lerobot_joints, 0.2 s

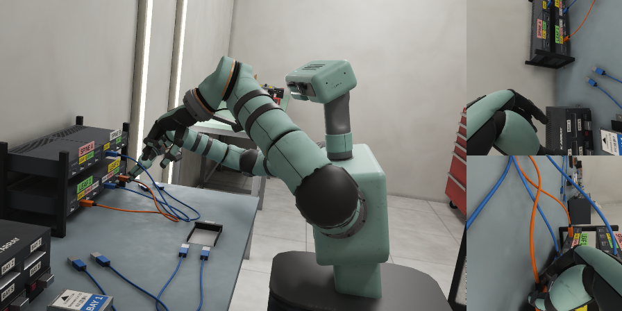R joints 64 54 -22 71 114 -80 -65, 684 -282 67, 59 0 -81, 0 100 0, 4, tips 14 29 104, 14 54 105, 6 37 61. L joints 124 108 -69 121 125 -97 29, 446 344 314, 28 41 -87, -82 57 0, 26, tips 13 -13 105, 13 -66 106, 5 -37 62. Torso joints 168. Base. Camera 204 1256 561, 10 -97 -23, -98 -13 11
{"right_j1.pos": 63.7, "right_j2.pos": 54.4, "right_j3.pos": -22.4, "right_j4.pos": 70.9, "right_j5.pos": 114.1, "right_j6.pos": -80.4, "right_j7.pos": -64.6, "right_grip.pos": 4, "right_thumb_x.pos": 14.1, "right_thumb_y.pos": 29.2, "right_thumb_z.pos": 104.1, "right_index_x.pos": 14.2, "right_index_y.pos": 53.8, "right_index_z.pos": 105.4, "right_middle_x.pos": 5.6, "right_middle_y.pos": 36.9, "right_middle_z.pos": 61.4, "left_j1.pos": 123.9, "left_j2.pos": 108.2, "left_j3.pos": -68.8, "left_j4.pos": 121.3, "left_j5.pos": 125.3, "left_j6.pos": -96.6, "left_j7.pos": 29.1, "left_grip.pos": 32, "left_thumb_x.pos": 12.6, "left_thumb_y.pos": -12.6, "left_thumb_z.pos": 104.6, "left_index_x.pos": 13.0, "left_index_y.pos": -65.6, "left_index_z.pos": 105.6, "left_middle_x.pos": 5.5, "left_middle_y.pos": -36.9, "left_middle_z.pos": 62.3, "t1.pos": 168.2, "forward.pos": 0.0, "left.pos": 0.0, "turn_left.pos": 0.0}

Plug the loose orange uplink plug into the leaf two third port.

{"right_j1.pos": 63.7, "right_j2.pos": 54.4, "right_j3.pos": -22.4, "right_j4.pos": 70.9, "right_j5.pos": 113.9, "right_j6.pos": -80.4, "right_j7.pos": -64.6, "right_grip.pos": 12, "right_thumb_x.pos": 14.2, "right_thumb_y.pos": 23.2, "right_thumb_z.pos": 104.1, "right_index_x.pos": 14.2, "right_index_y.pos": 58.8, "right_index_z.pos": 105.4, "right_middle_x.pos": 5.6, "right_middle_y.pos": 37.0, "right_middle_z.pos": 61.0, "left_j1.pos": 124.0, "left_j2.pos": 108.2, "left_j3.pos": -68.7, "left_j4.pos": 121.3, "left_j5.pos": 125.3, "left_j6.pos": -96.6, "left_j7.pos": 29.1, "left_grip.pos": 32, "left_thumb_x.pos": 12.4, "left_thumb_y.pos": -13.3, "left_thumb_z.pos": 105.1, "left_index_x.pos": 12.7, "left_index_y.pos": -65.4, "left_index_z.pos": 105.7, "left_middle_x.pos": 5.5, "left_middle_y.pos": -37.0, "left_middle_z.pos": 62.3, "t1.pos": 168.2, "forward.pos": 0.0, "left.pos": 0.0, "turn_left.pos": 0.0}
